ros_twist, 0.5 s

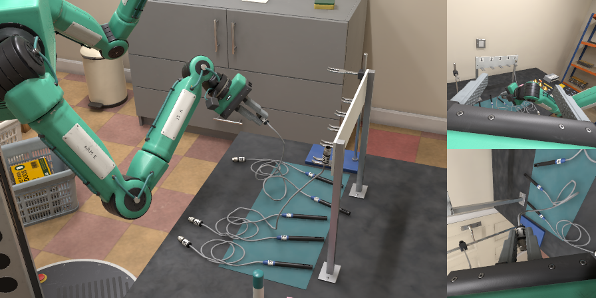R 651 -168 228, 72 -29 -63, -64 9 -77, 15. L 520 132 530, 25 -97 -7, -97 -25 2, 110. Camera 272 -1490 1052, 17 81 -56, 97 -23 -4

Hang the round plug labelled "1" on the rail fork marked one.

right_twist: {linear: {x: 0.088, y: -0.034, z: 0.120}, angular: {x: 0.86, y: -0.40, z: -0.79}}
right_gripper: {position: 0.000}
left_twist: {linear: {x: 0.000, y: 0.001, z: 0.000}, angular: {x: 0.00, y: 0.00, z: 0.00}}
left_gripper: {position: 0.110}
